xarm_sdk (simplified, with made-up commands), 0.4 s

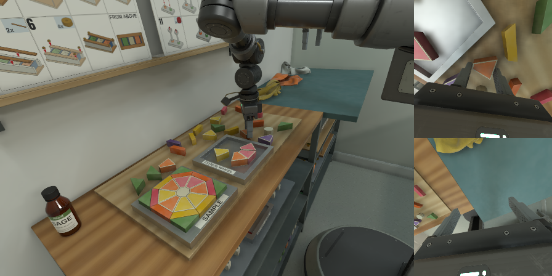R 546 -252 274, 0 0 -100, 0 -100 0, 110. L 483 265 38, 0 0 -100, 75 -66 0, 48. Base. Camera -9 827 420, 71 -52 -47, -63 -77 -10
right.set_servo_cartesian([545.6, -252.4, 274.1, -180.0, 0.1, 0.0])
right.set_gripper_position(850)
left.set_servo_cartesian([483.3, 265.3, 37.8, 180.0, 0.1, 49.0])
left.set_gripper_position(374)
base.move(0.0, 0.0, 0.0)

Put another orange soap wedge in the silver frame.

right.set_servo_cartesian([545.6, -252.5, 274.0, -180.0, 0.0, 0.0])
left.set_servo_cartesian([483.6, 265.3, 46.7, 180.0, 0.1, 49.0])
left.set_gripper_position(319)
